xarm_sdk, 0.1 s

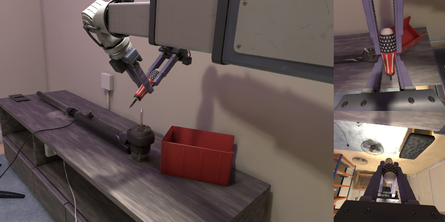R 699 -83 332, 0 73 -69, -100 0 0, 33. L 700 -60 310, -1 -63 -78, -100 1 0, 26. Camera 133 440 493, 65 -69 -32, -71 -70 6
right.set_servo_cartesian([699.1, -83.2, 331.7, -179.9, 46.5, -89.7])
right.set_gripper_position(348)
left.set_servo_cartesian([699.6, -59.9, 310.4, 179.8, -38.9, -90.2])
left.set_gripper_position(281)

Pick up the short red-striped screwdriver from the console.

right.set_servo_cartesian([699.0, -83.4, 332.3, -180.0, 46.4, -89.8])
right.set_gripper_position(12)
left.set_servo_cartesian([699.7, -59.9, 310.2, 179.8, -38.9, -90.2])
left.set_gripper_position(536)
